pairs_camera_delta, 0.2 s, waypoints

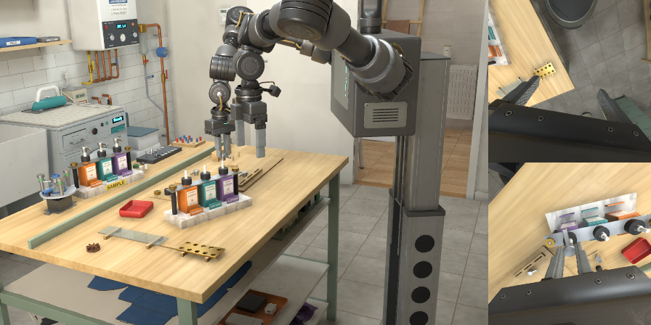R -72 -33 1813, 3 95 30, -76 22 -61, 22. L 16 -40 1359, 3 95 30, 41 26 -87, 110. Base. Camera 709, -3 -95 -30

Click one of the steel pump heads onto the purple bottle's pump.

R: position x=-1 y=+8 z=+2 grip=-22 | L: position x=+0 y=+0 z=+0 | base forward=+0 left=+0 turn_left=+0.0
